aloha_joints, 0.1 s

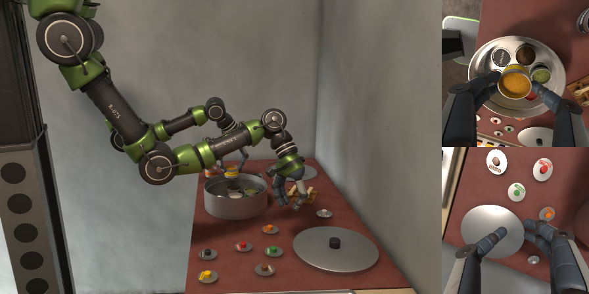R joints 0 23 86 -36 -91 -118, 629 -283 953, 1 0 -100, -38 92 0, 27, tips 0 -23 145, 12 22 147, -12 21 147. L joints -15 11 100 -7 -77 -161, 564 94 936, -9 -8 -99, 99 6 -9, 46, tips 0 32 145, 12 -31 146, -12 -31 147. Torso joints 691. Base. Camera 196 -1204 1448, 23 92 -30, 97 -26 -3
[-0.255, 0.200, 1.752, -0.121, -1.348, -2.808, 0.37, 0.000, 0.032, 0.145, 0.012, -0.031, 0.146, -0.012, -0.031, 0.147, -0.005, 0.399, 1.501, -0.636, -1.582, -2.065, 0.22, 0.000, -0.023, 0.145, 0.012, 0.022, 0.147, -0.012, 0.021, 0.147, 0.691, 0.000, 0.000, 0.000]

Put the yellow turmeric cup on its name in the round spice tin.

[-0.391, 0.247, 1.683, -0.108, -1.325, -2.819, 0.25, 0.000, 0.021, 0.143, 0.012, -0.022, 0.145, -0.012, -0.022, 0.145, -0.005, 0.399, 1.501, -0.635, -1.582, -2.065, 0.22, 0.000, -0.023, 0.146, 0.012, 0.022, 0.147, -0.012, 0.021, 0.147, 0.691, 0.000, 0.000, 0.000]
